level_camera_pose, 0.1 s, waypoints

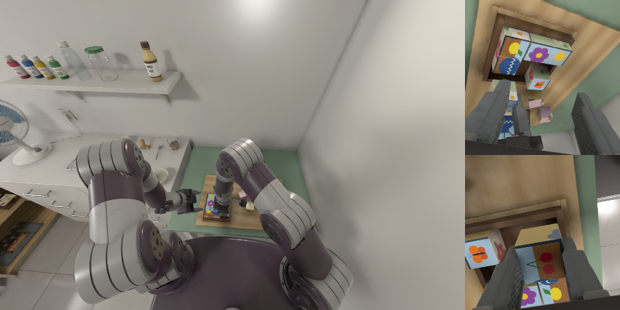R -37 774 307, 0 100 0, -9 0 -100, 41. L -161 696 315, 38 84 38, -20 -33 92, 66. Base. Camera 876, 0 75 66, 100 0 0
R491694327500600500491500400041 L460674329538584538480467592066 B500500500

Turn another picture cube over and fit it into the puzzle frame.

R491694327499600501492501400035 L460674329538584539480467592066 B501500501
